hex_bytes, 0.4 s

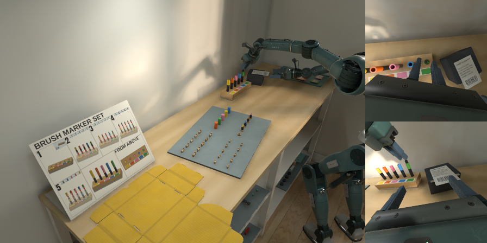R 613 687 1720, -87 18 45, 46 0 89, 110. L 410 645 1721, -26 87 43, 85 0 52, 25. Base. Camera 795, 0 53 85, 100 0 0

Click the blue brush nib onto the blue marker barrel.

8008008008008008000005DD5AB5CB8677EF725C4C800800800
